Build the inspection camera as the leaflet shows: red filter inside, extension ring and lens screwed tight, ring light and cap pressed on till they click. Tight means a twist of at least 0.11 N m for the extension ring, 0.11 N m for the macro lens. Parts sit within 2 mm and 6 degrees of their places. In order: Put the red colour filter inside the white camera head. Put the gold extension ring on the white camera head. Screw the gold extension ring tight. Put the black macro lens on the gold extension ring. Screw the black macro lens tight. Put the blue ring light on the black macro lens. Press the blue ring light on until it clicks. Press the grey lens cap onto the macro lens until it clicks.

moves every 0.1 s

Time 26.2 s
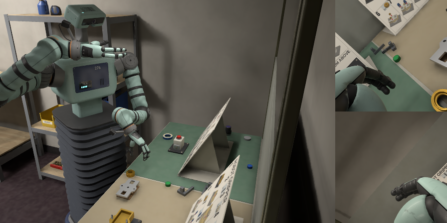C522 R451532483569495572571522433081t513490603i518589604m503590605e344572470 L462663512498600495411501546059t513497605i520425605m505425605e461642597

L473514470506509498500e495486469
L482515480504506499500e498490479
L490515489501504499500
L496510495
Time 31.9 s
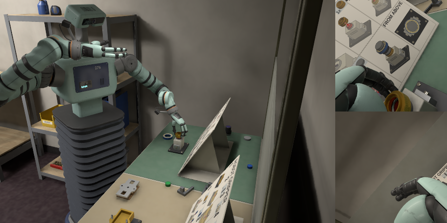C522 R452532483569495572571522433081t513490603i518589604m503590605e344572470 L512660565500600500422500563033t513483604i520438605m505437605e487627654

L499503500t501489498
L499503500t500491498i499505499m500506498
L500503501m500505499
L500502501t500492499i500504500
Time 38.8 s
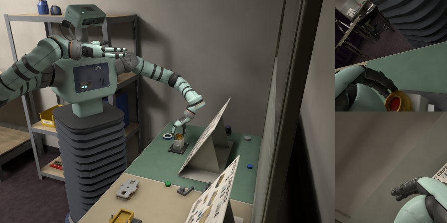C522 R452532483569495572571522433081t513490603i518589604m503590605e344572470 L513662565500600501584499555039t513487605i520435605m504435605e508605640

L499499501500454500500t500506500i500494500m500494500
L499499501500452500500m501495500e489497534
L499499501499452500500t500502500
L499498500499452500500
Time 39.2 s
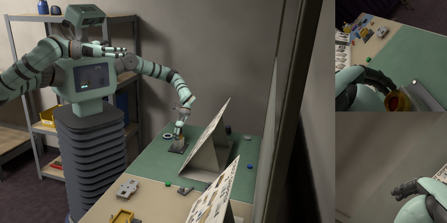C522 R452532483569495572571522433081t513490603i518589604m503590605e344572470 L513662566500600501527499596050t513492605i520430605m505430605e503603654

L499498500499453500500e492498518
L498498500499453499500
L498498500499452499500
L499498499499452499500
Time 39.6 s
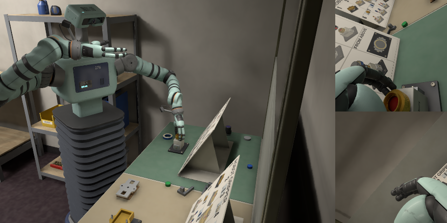C522 R452532483569495572571522433081t513490603i518589604m503590605e344572470 L513662566499600501458498591050t513492605i520430605m505429605e499606660

L500498499499452499500e480544488
L500497499499452498500
L499498500500452498500
L499498500500452499500t500497500i500503500m500503500
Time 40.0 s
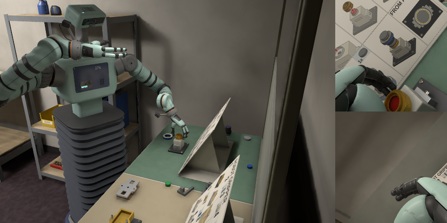C522 R452532483569495572571522433081t513490603i518589604m503590605e344572470 L513662565499600500409499541050t513492605i520430605m505430605e490625652

L499498500500453499500t500495500i500505500m500505500
L499497500501458499500i500505500m500505500
L498498500502474499500t500495500i500505500m500505500
Lt500496500i500504500m500505500
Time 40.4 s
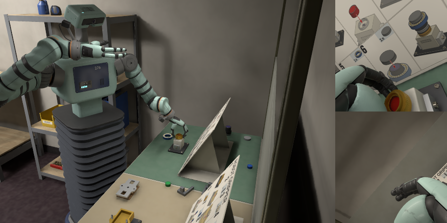C522 R451532483569495572571522433081t513490603i518589604m503590605e344572470 L513662565499600500400499493039t513487605i520435605m505435606e477641634

Lt499496500i500503500
Lt500497500m500503499
L499499501500503499500t501485497i499508499m500508497
L499499501500518499500t502474492i498513497m499513495
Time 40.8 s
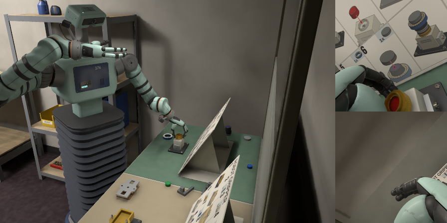C522 R452532483569495572571522433081t513490603i518589604m503590605e344572470 L513662565500600500400500498033t513483604i520437605m505437605e477641634

L500498501500535500500i498513497
L500498501500544501500t501477493i499514497m500514496
L500498502499547501500t500481495i499511498m501512497
L500498501499547501500t500485496i499509498m501509498
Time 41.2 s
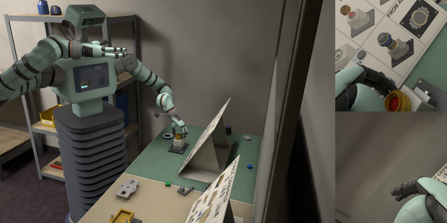C522 R452532483569495572571522433081t513490603i518589604m503590605e344572470 L513662565500600501420500559032t513483604i520438605m506437605e491624652

L499498501499548501500t500489498i499507499m500507499
L499499501499548501500t500492498i499505499m500506499
L499499501500548501500t500494499i500504500m500505499
L499498501500547501500t500496500i500503500m500504500
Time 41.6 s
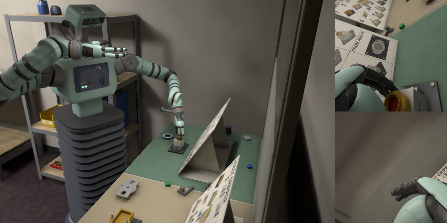C522 R452532483569495572571522433081t513490603i518589604m503590605e344572470 L513662565500600502479498598034t512484604i520438605m505437605e500605659

L500498501499547501500t501495499m500504499
L501498501499547501500t501493499m500505499
L500498501499547500500t501494499m500504499
L499498501499548501500t500493499i499504499m500505499
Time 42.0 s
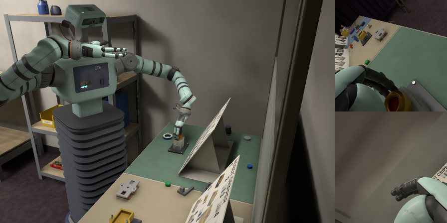C522 R452532483569495572571522433081t513490603i518589604m503590605e344572470 L513662565501600501548499588034t513484604i520438606m505437606e505599653

L499498500500548501500t500492499i499505499
L499498500500548500500
L499498500500546500500t500493499i500503499m500504499
L499498500500536500500t500498500i500501500m500501500
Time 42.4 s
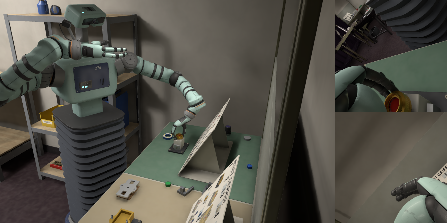C522 R452532483569495572571522433081t513490603i518589604m503590605e344572470 L513662565500600499593500537034t513484604i520438605m505438606e509603639

L499498500501523500500t500501500i500499500m500499500
L499498500501504500500i500498500m500498500
L499498500501486500500t499502500i500498500m500498500
L499498501500469500500t499502500i500497500m500497500
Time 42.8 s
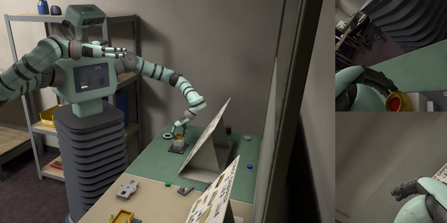C522 R452532483569495572571522433081t513490603i518589604m503590605e344572470 L513662565500600501591500541038t513487604i520436605m505436606e509603636

L499499501500458500500t500505500i500494500m500494500
L499499501500454500500t500505500i500494500m500494500
L499498501499453499500
L499498501499452499500
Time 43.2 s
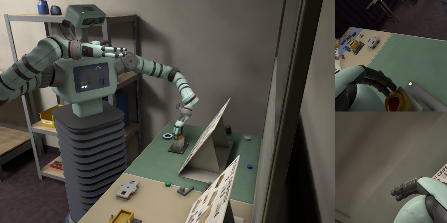C522 R452532483569495572571522433081t513490603i518589604m503590605e344572470 L513662565500600501544499590049t513491605i520430605m505430606e506600650

L499498500499452500500e493491523
L498499500499453500500
L498499500499453500500
L498498499499453499500
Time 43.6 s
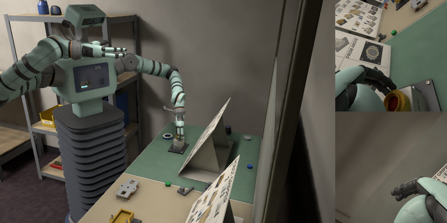C522 R452532483569495572571522433081t513490603i518589604m503590605e344572470 L512662565499600501475498597050t513492605i520430605m505429606e503599658

L499497500499452499500e483538500
L500497500499452499500
L500498500500452498500
L500498500500452498500
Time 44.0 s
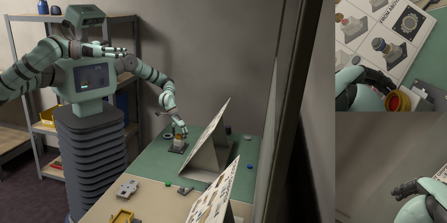C522 R452532483569495572571522433081t513490603i518589604m503590605e344572470 L513662565499600500417499556050t513492605i520430605m505429606e496615655

L500498500500452499500t500496500i500503500m500503500
L500498500501453499500t500494500i500505500m500505500
L499498500501458498500t500494500i500505500m500505500
L498498500501475498500t500495500i500505500m500506500
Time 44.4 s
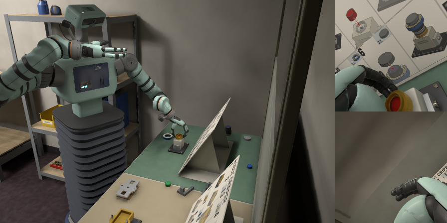C522 R452532483569495572571522433081t513490603i518589604m503590605e344572470 L513662565499600499400499496039t513486605i520435605m505434606e484635639

L498499500501491499500t500499500i500502500m500502500
L499499501t500491498i499505499m500505498
Lt502476494i499512498m500512496
L499499501501503500500t502473492i498514497m500514495
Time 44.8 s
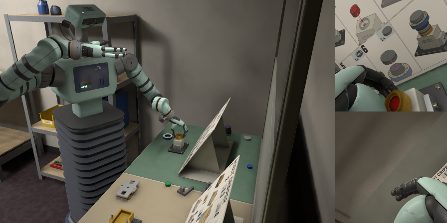C522 R452532483569495572571522433081t513490603i518589604m503590605e344572470 L513662565500600500400500493033t513482604i520437605m505437605e482637636

L500498500500518500500t502475493m500512496
L500498500500535500500t502477493i498514497
L500499501500544500500t503479494i499512498m500511497
L500499501499547500500t503481495i499510498m500510498
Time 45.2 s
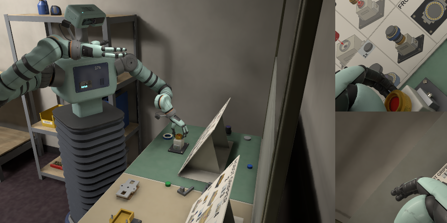C522 R452532483569495572571522433081t513490603i518589604m503590605e344572470 L513662565500600501410500544032t512483604i520438605m505438605e492624648

L499498501499548501500t502483496i499509498m500508498
L499499501500548501500t502487498i500507499m500506499
L499499500500548501500t501491498i500505499m500505499
L498499501499548501500t501493499i500504499m500503499
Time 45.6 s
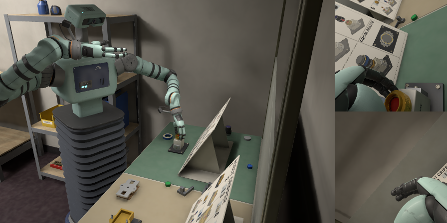C522 R452532483569495572571522433081t513490603i518589604m503590605e344572470 L513662565500600502462498593033t512483604i520437605m505437605e500605658

L498499501499547501500t501494500i499503500
L500499501499546501500t502492499i499504500m500504499
L500498501499547501500t503487498i499507499m500507499
L499498500499547501500t503484496i499509498m500508498
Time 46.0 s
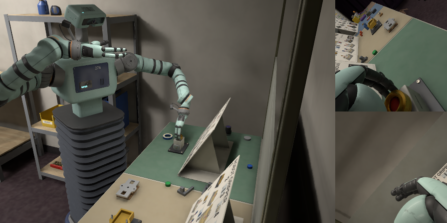C522 R452532483569495572571522433081t513490603i518589604m503590605e344572470 L513662565501600501532499595033t513483604i520437605m505437605e506594655

L499499500500547501500t501486497
L499498500500548500500t501487497i500507499m500506499
L498498500500548500500t501488498
L498498500500546500500t501491498i500505499m500504499
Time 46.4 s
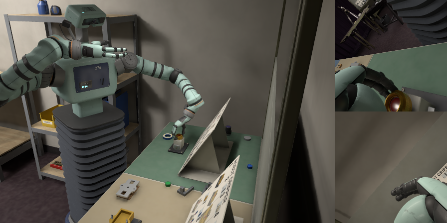C522 R452532483569496572571522433081t513490603i518589604m503590605e344572470 L513662565500600500586500551033t513484604i520438605m505438605e509600642

L498498500500536500500t500497500i499502500m500501500
L498498501501523500500t500500499i499499500m500499500
L499498501501504500500t500501500i500498500m500498500
L499499501501486499500t500501500i500498500m500498500
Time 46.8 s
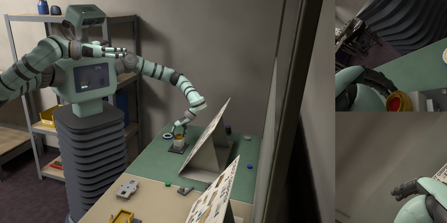C522 R452532483569495572571522433081t513490603i518589604m503590605e344572470 L513662565500600500595500531037t513486604i520436605m505437605e510601634

L499499501501469499500t500501500i500497500m500497500
L499499501500458500500t500505500i500494500m500494500
L499499501499454500500t500506500m500494500
L499498501499453500500t500505500
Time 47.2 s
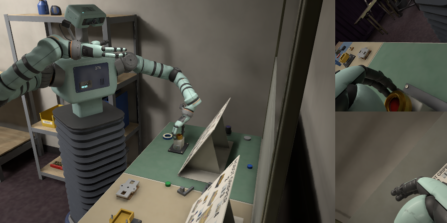C522 R452532483569495572571522433081t513490603i518589604m503590605e344572470 L513662565500600501560499580048t513491604i520431605m505431605e508599647

L500498501500452500500t500502500
L500499501500452499500i500499500
L498499500499454499500e495493516
L497498499499455500500
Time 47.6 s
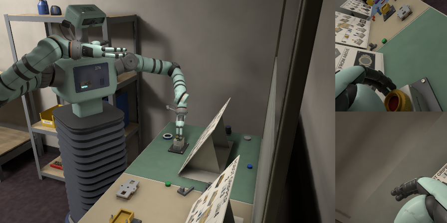C522 R452532483569495572571522433081t513490603i518589604m503590605e344572470 L513662566500600502493498600050t513492604i520430605m505430605e506593656

L498498499499454500500
L499497500499453499500
L500497500499452498500
L500498500499451498500
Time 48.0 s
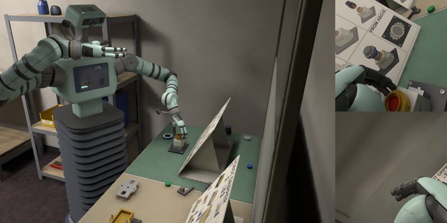C522 R452532483569495572571522433081t513490603i518589604m503590605e344572470 L513662565498600500430499571050t513492604i520430605m505430605e501606657

L500498500500451498500
L500498500501452498500t500497500i500502500m501502500
L500498500501454498500t500495500i500505500m501505500
L500498500501457498500t500495500i500505500m500505500
